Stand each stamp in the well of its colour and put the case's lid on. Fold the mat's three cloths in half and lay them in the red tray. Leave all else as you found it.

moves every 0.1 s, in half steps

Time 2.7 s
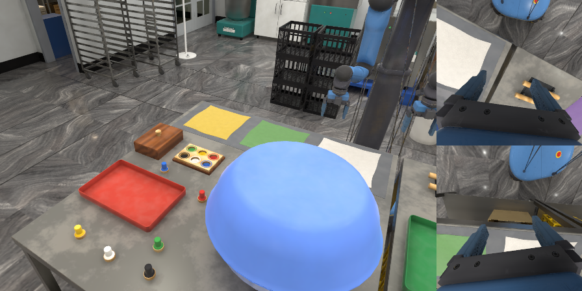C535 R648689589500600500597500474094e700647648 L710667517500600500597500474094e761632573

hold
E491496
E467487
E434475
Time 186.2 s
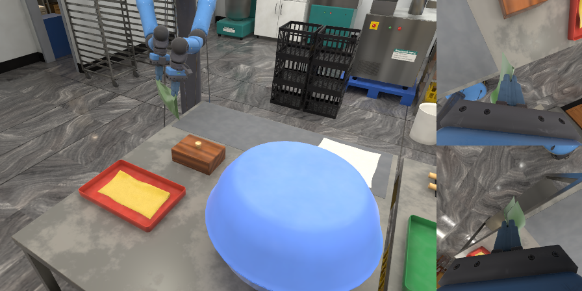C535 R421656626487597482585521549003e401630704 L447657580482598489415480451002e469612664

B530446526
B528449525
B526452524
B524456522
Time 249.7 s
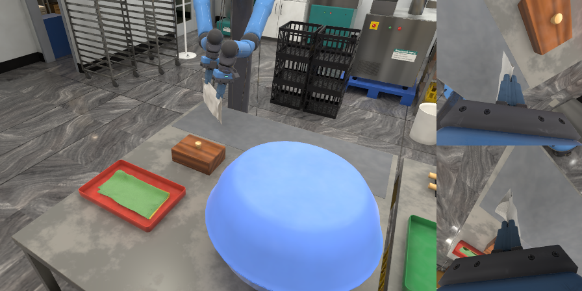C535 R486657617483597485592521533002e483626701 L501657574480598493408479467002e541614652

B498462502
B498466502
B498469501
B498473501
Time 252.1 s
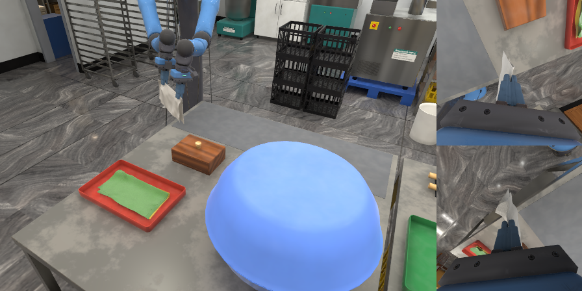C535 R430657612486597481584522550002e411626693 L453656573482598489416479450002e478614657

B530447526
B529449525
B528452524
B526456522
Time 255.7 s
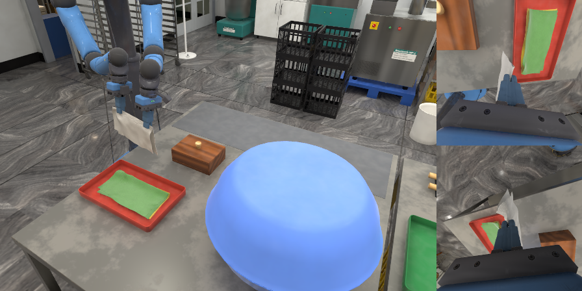C535 R394657536493597478563521575002e350626608 L429657507487598484437479425002e425613595

B526484511
B525484511
B523485510
B521487509
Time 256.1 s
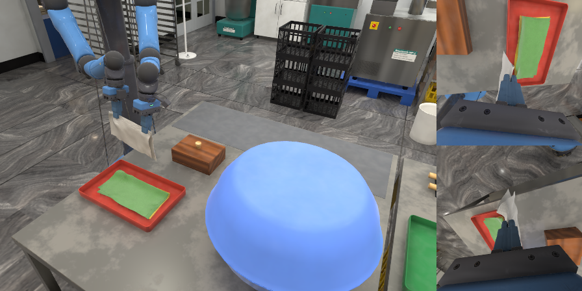C535 R393657526494597478560521577002e347626596 L429657498487598484440479423002e422613586

B519488508
B517489507
B514491506
B512493505
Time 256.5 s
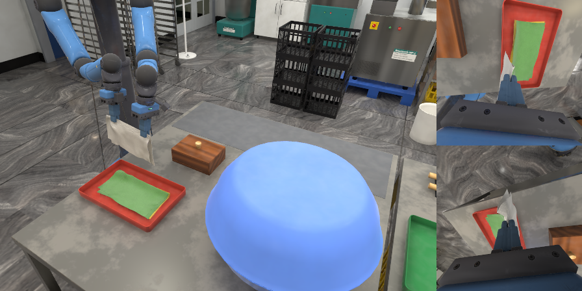C535 R393657519494597478559521578002e345626588 L429657491488598483441479422002e421613579

B510494504
B507495503
B504497502
hold
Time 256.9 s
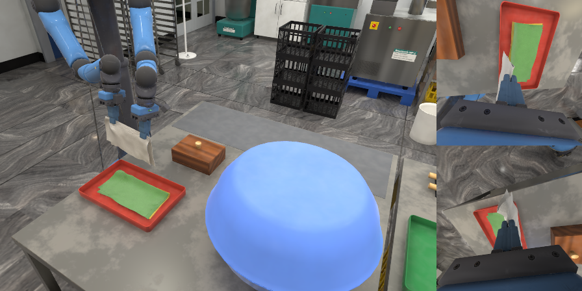C535 R393657516494597478558521579002e344626584 L429657489488598483442479421002e420613576

hold
hold
hold
hold
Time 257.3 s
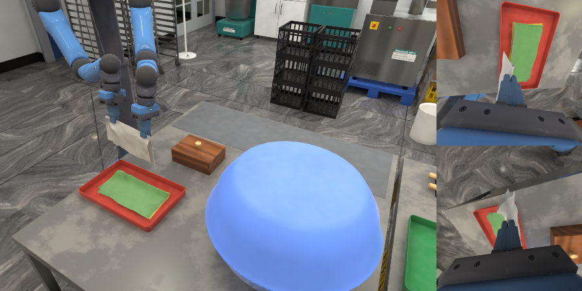C535 R393657517494597478558522579002e344626584 L430657490488598483442479421002e420613576

hold
hold
hold
hold
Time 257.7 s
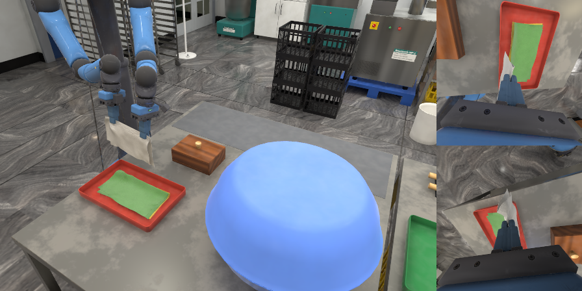C535 R393657516494597478558521579002e344626584 L429657489488598483442479421002e420614576

hold
hold
hold
hold
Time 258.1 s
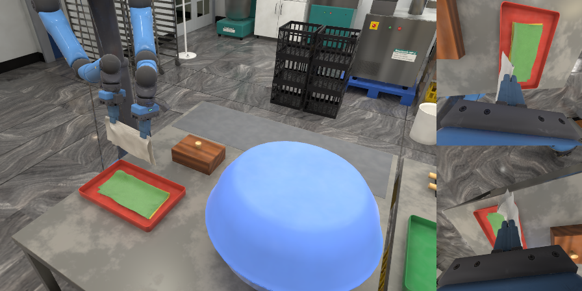C535 R393657516494597478558521579002e344626584 L430657489488598483442479421002e420614576

hold
B502499501
B505497501
B508495502
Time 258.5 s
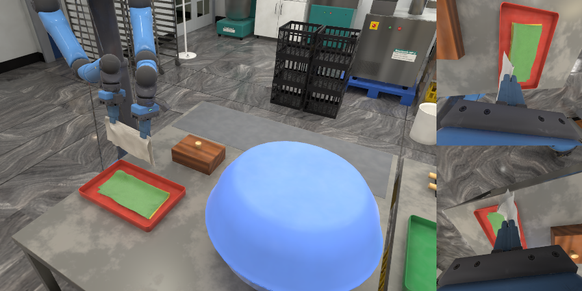C535 R393656516494597477558522579002e344626583 L430656489488598483442479421002e420614575

B512494503
B516492504
B519490505
B521488506
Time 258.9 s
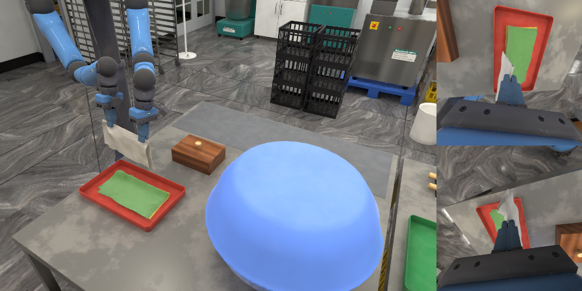C535 R392657509495597477557522579002e343626576 L429657483488598483443479421002e418614569

B523487506
B525486507
B527485507
B529484507
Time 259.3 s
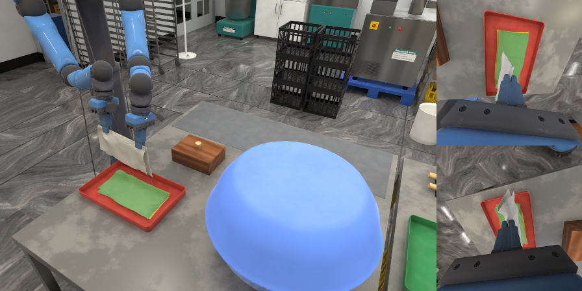C535 R391657498495597477555522581002e340626564 L429656472488598483445479419002e416614559

B530484508
B530484508
B530484508
B530484508
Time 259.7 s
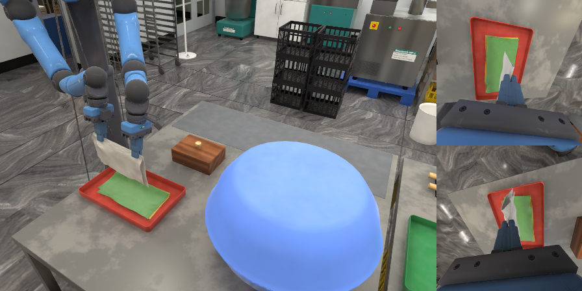C535 R391657484496597477553521582002e338626549 L429657459489598483447479418002e414614546

B530484508
B528484508
B527485507
B525487506
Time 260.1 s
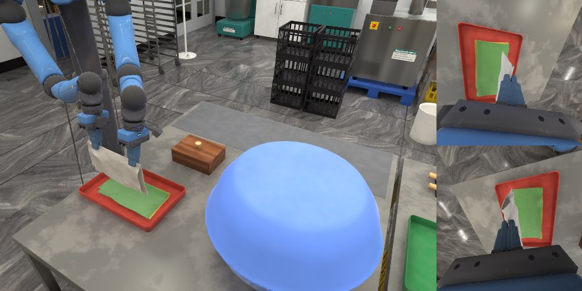C535 R390657470496597477551521583002e336626535 L429657446489598482449479417002e412613534

B523488506
B520489506
B517490505
B514492504
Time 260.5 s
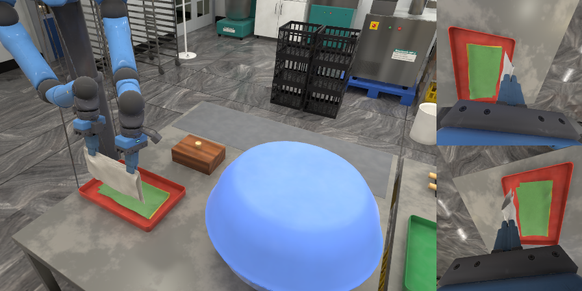C535 R390657462497597477550521584002e335626525 L429657439489598482450479416002e411613525

B511494503
B508496502
hold
hold
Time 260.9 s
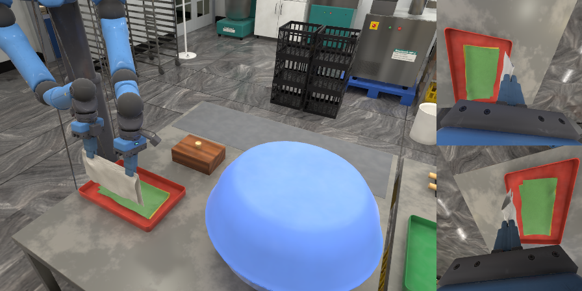C535 R390657459497597477549521584002e334626521 L429657436490598482451479416002e411613521

hold
hold
hold
hold
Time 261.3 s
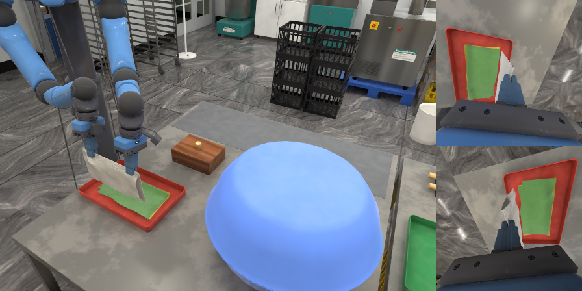C535 R390656460497597477549522584002e335626521 L430656437489598482451479416002e411614522

hold
hold
hold
hold
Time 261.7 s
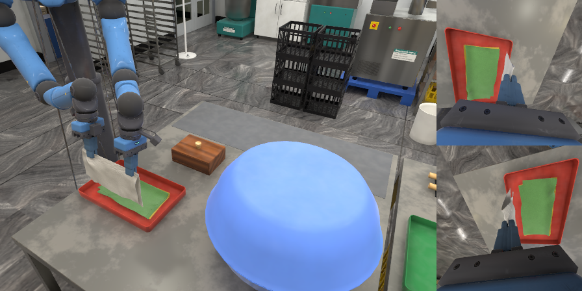C535 R390657459497597477549521584002e334626521 L430657436489598482451479416002e411614521

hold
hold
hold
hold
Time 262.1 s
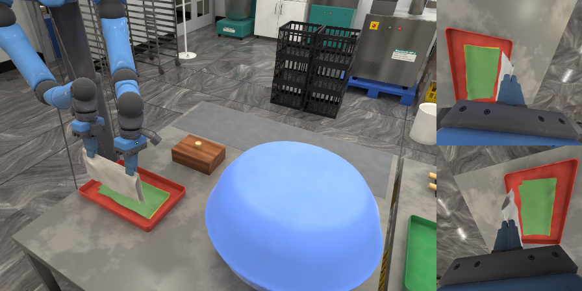C535 R390657459497597477549521584002e335626521 L429657436490598482451479416002e411614521

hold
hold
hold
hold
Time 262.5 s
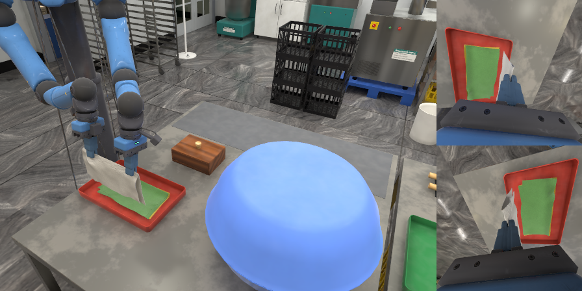C535 R390657459497597477549521584002e335626521 L430657436490598482451479416002e411614521

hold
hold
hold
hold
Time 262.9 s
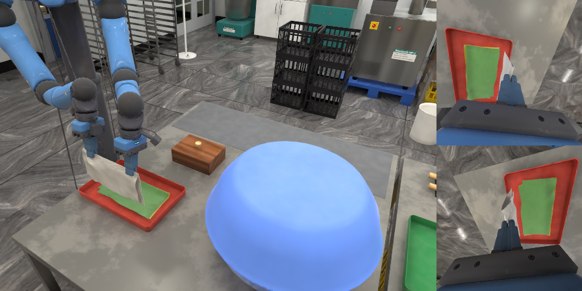C535 R390657459497597477549521584002e335626521 L430657436490598482451479416002e411614521

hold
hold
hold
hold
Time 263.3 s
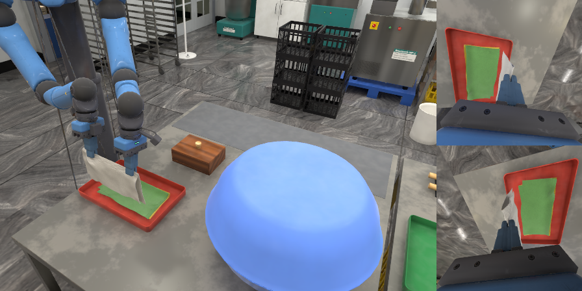C535 R390657459497597477549521584002e335626521 L430657436490598482451479416002e411614521

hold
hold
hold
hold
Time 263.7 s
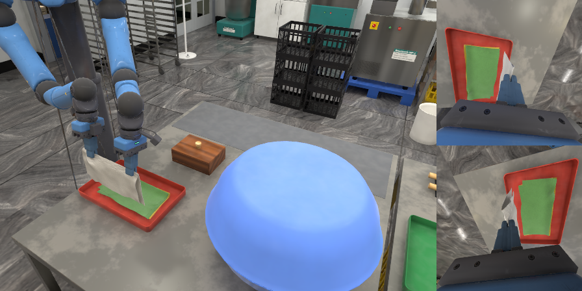C535 R390657459497597477549521584002e335626521 L430657436490598482451479416002e411614521

R498506498 L498506498
R496514496500502502500 L496514496498500502500
R494520492500502504500 L494520492
R494526490498502506500 L494528490496500502500
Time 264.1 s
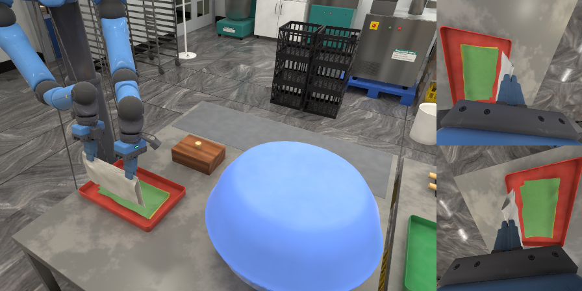C535 R390660458495597477550522584002e334626521 L429660435489598481451478416002e410613521

R494534488498502508500 L492534488494500502500
R492540488498502510500 L492540488494500504500
R492540490498502508500 L494540488494500504500
R496540494498500506500 L496540492494500502500
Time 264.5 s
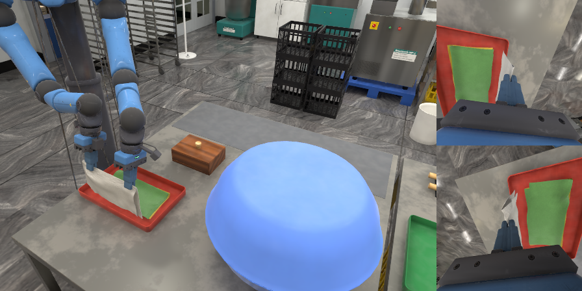C535 R388668455488596476549527583002e335625521 L427668432486596477451473417002e410614522

R502538502496500504500 L502538502496500502500
R508534514 L506534512
R512532524498500500500 L512532522498500502500
R516530528498500500500 L518530528
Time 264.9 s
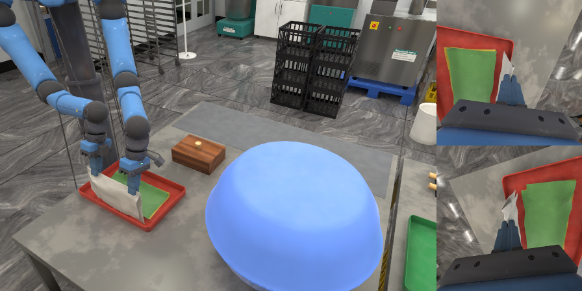C535 R390677459487596474549529582002e335627523 L429677435485596475451471418002e411618524

R517530530498500498500 L519530532498500500500
R517530532496498498500 L517530532
R517532530 L517532530
R517530530498500498500 L517532530
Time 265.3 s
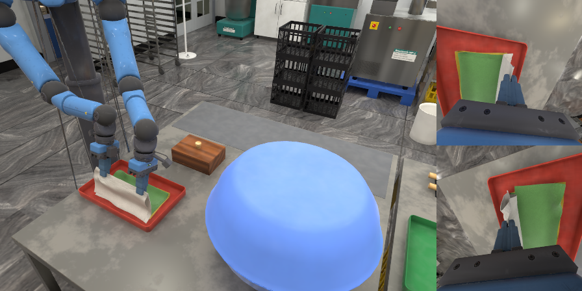C535 R394684465488595472549531582002e336629527 L433684442485595474451470418002e412625531

R517530530498500496500 L517530530
R517532532498498496500 L517530530498500502500
R517530532496498496500 L519530530
R517528532494498496500 L519530532
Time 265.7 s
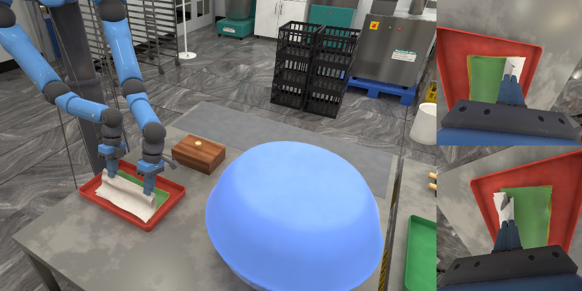C535 R398690471490595470549531582002e336632532 L437690448484595474451469418002e413630536

R519528532494496494500 L519528532498500500500
R519528532494496492500 L519526532
R517526532492496490500 L517526532498500502500
R515524532490496490500 L517524530
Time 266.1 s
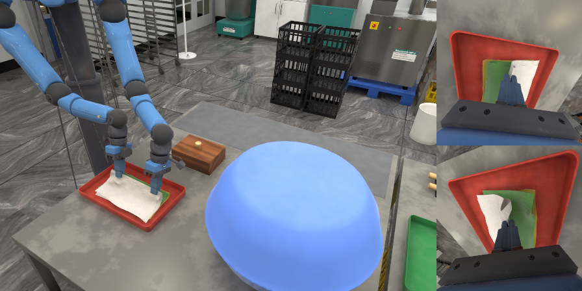C535 R402697478497593465548532581002e334636537 L441697455483595473452468419002e414634542

R516520528492496492500 L516522526498500500500
R514518522494496494500 L514518522498498500500
R510516516496498494500 L510514516
R506510512498498496500 L508508512498500500500
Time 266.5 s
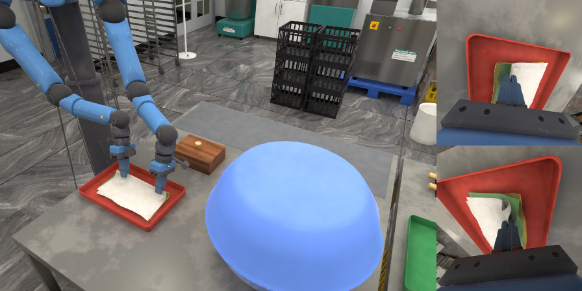C535 R405701483503592460548534581002e332639542 L444701460483594471452467419002e414637546

R502504508498498498500 L506504506
hold
hold
hold
R502500506 L504500504
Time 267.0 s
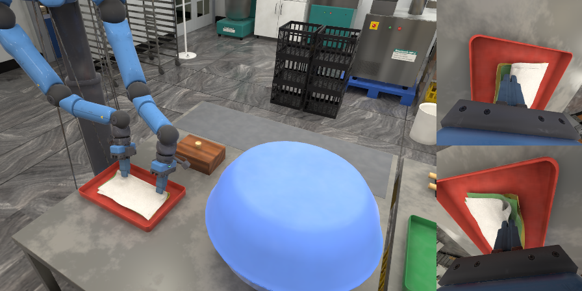C535 R405702484504591459548534581002e331639542 L444702461483594471452466419002e414638547

R506500510 L506500510
R508502512 L508502514
R506502514 L508502512
L504500506
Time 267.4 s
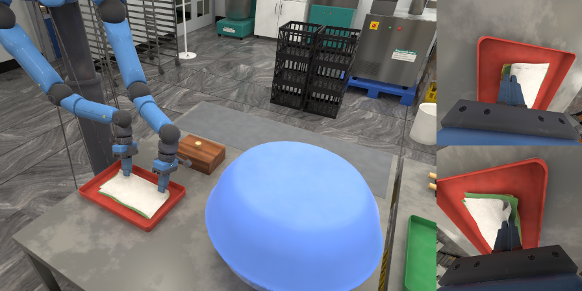C535 R407702487504591459548534581002e332639543 L446702464483594471452466419002e414639549

hold
hold
R500500500500500500507 L500500500500500500510
L500500500500500500508
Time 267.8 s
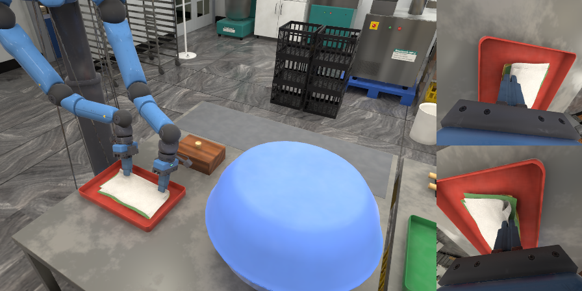C535 R407702487504591459548534581002e332639543 L446702464483594471452466419002e414639549

R500498502
hold
L500498502
hold
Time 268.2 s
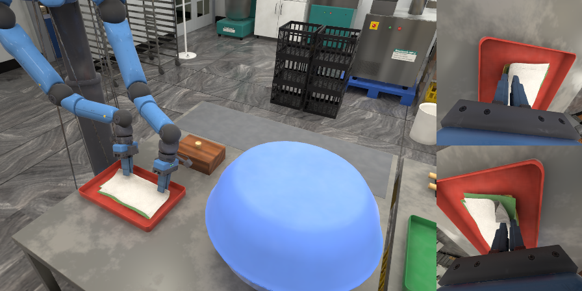C535 R407702487504591459548534581009e332639543 L446702464483594471452466419011e414639549

R500500500500500500513 L500500500500500500512
hold
hold
hold
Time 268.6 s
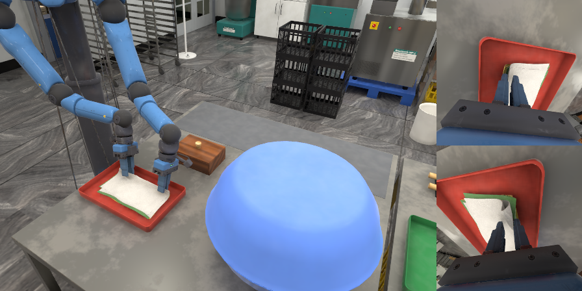C535 R407702487504591459548534581022e332639543 L446702464483594471452466419013e414639549

hold
hold
R500498502 L500498502
R502492506 L502492508
R506484512500500500503 L506486512
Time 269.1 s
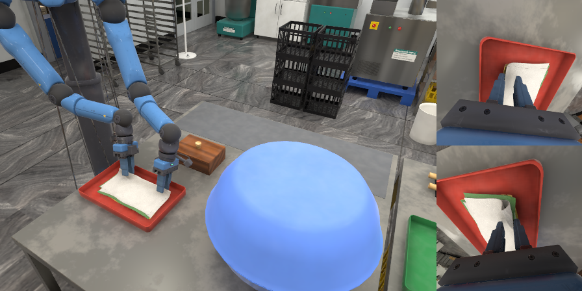C535 R407702487504591459548534581022e332639544 L446702464483594471452466419022e414639549

R510474516 L510474516
R512464518500500500504 L512464518500500500504
R510454518502500500500 L510456518502500500500
R508448514504500498506 L508448514504500498510
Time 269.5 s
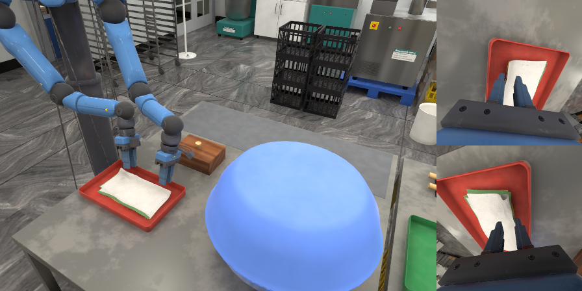C535 R409695491504591459548534581026e333639545 L448695468483594471452466419022e415641552

R502440506508500496500 L502438506508500496500
R496434496510500494508 L496432496510500494508
R492432484512502492500 L490432484512500494500
R488438478512500494500 L486438478512500494500
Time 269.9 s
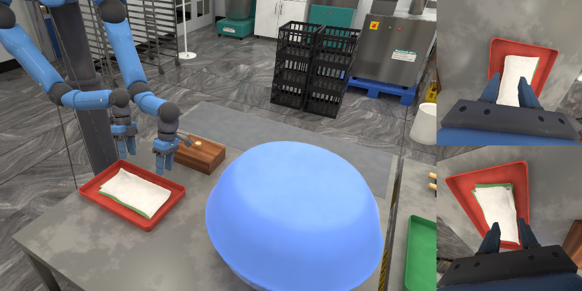C535 R409680491508594466550526583040e332638543 L448680468487597478451474417040e415638548

R490462486 L492462486
R496488496 L496488496502500498500
R500498502500502500500
hold
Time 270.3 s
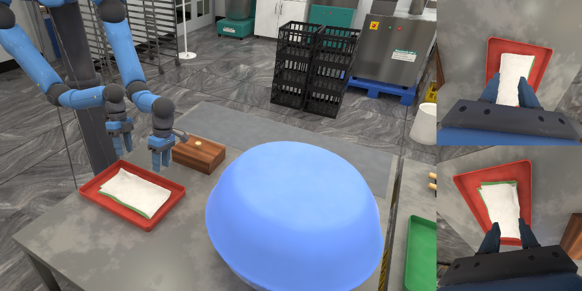C535 R408675489510595469549523584040e332638541 L447675466489598481450478416040e415636544

R500500500
hold
hold
hold
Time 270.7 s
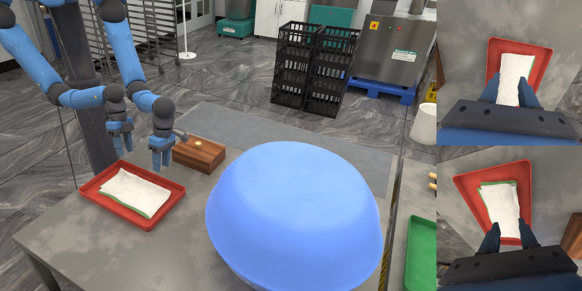C535 R408675489509595469550522584040e332638541 L447675466489597481450478416040e415636545

R500500500
hold
R500500500
L500498500
hold
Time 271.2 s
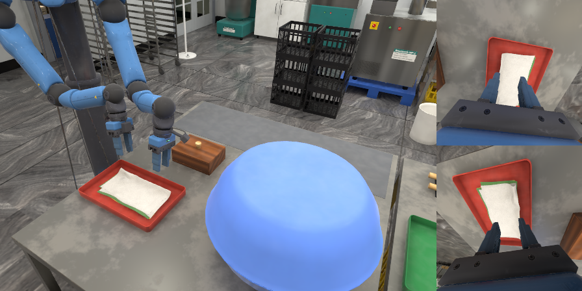C535 R408675489509595469550523584040e332638541 L447675466489597481450478416040e415636545

R490496498498500498504 L500496502498500500504
R476492498494504498500 L500494508496500500500
R456488495490508496513 L500488516492500498513
R440484493488512494500 L500482520488500496500
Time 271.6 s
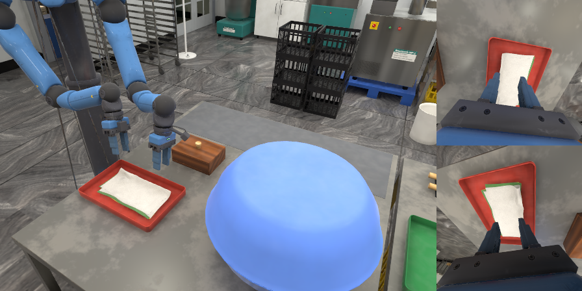C535 R403673488510593465553525581046e328641543 L447673467489597477450475417041e414638547

R426480491484516492518 L500480524486500496522
R416478489482516492500 L500478526484500496500
R412476488482516492510 L500478528484500496511
R412476488480518492500 L502478528484500496500
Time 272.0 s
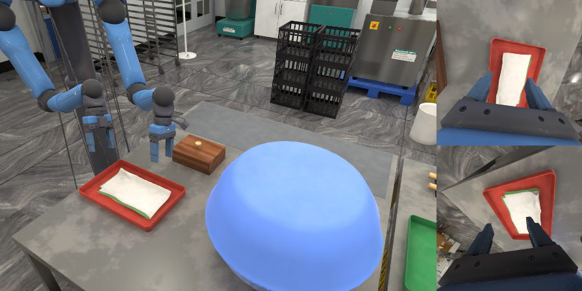C535 R385669486512587452564530571074e314650548 L447669473493594466449467420074e412644555

R414476489480518492510 L502478526484500496510
R414476489482518492500 L502478526484500496500
R422478489484516494507 L502478524486500496506
R432482491486514494500 L500482520488500496500
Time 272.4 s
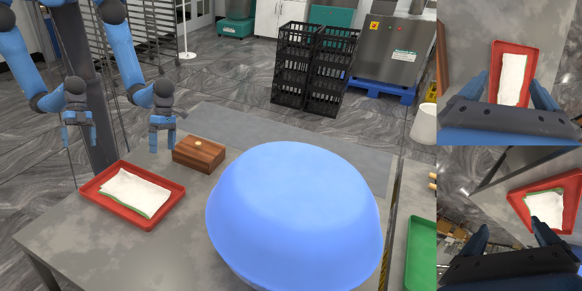C535 R366663483510579439574535557091e300655555 L448664479496589455448460425090e409648563

R446486493488510496503 L500486516490500496504
R462490495490508498500 L500490512492500498500
R478492496494506498500 L502494508
hold
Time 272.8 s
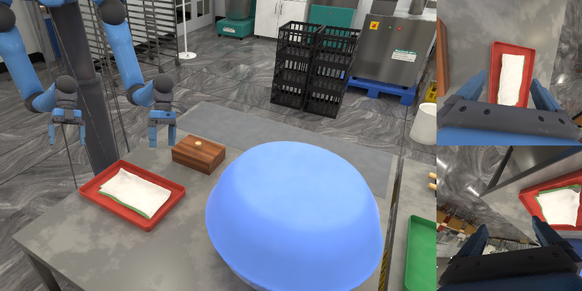C535 R357661482508574433579536550094e293656558 L448661482498587450447456427094e407650567

hold
R500502500
hold
hold
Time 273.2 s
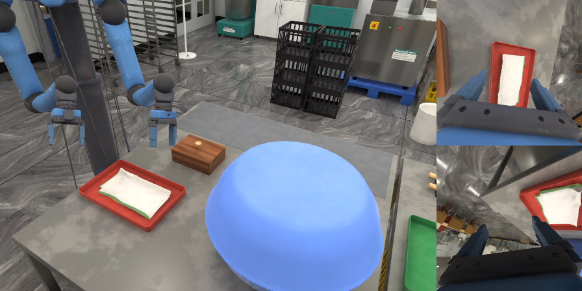C535 R357661482508574433579536549094e293656558 L448662482498587450447456427094e407650567

hold
hold
hold
hold
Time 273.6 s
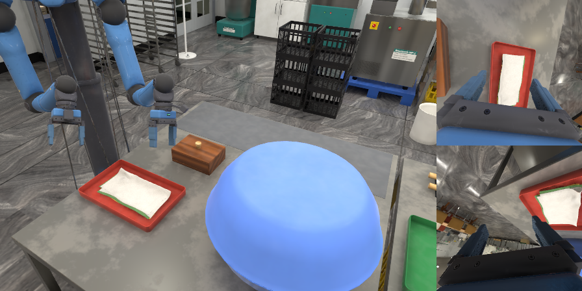C535 R357661482508574433579536549094e293656558 L448661482498587450447457427094e407650567

hold
hold
hold
hold
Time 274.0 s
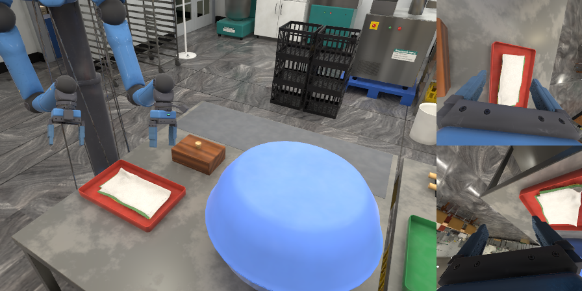C535 R357661482508574433579536549094e293656558 L448661482498587450447457427094e407650567

done
